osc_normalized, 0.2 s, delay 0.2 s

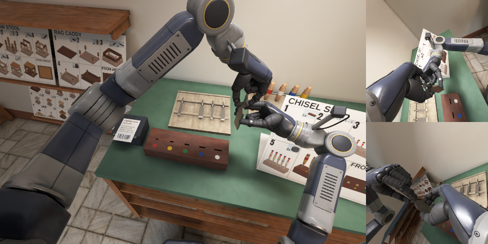R 451 -149 284, -16 99 0, 99 16 0, 23, tips 15 28 124, 23 66 125, 6 66 125, -10 43 56, -22 42 51. L 451 -143 339, -2 -1 -100, -16 99 0, 11, tips 15 -29 125, 15 -65 126, 6 -43 75, -10 -40 66, -21 -39 60. Base. Camera 112 2 649, 65 3 -76, 4 -100 0

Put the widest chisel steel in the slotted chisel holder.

[0.000, 0.000, 0.000, 0.000, 0.000, 0.000, 0.83, 0.000, 0.000, 0.000, 0.000, 0.000, 0.000, 0.000, 0.000, 0.000, 0.000, 0.000, 0.000, 0.000, 0.000, 0.000, -0.005, -0.001, -0.040, 0.000, 0.000, 0.000, 1.00, 0.001, -0.019, 0.000, 0.002, 0.020, 0.001, 0.000, 0.000, 0.000, 0.000, 0.000, 0.000, 0.000, 0.000, 0.000, 0.000, 0.000, 0.000]
